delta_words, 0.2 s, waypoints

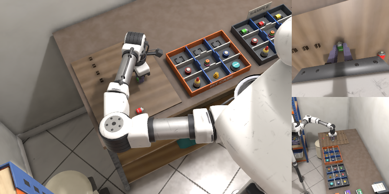R -81 1059 699, 0 100 0, 45 0 -89, 19. Base. Camera 1085, -5 87 50, 100 5 0

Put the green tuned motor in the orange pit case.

R up 3 close 19 B500500500
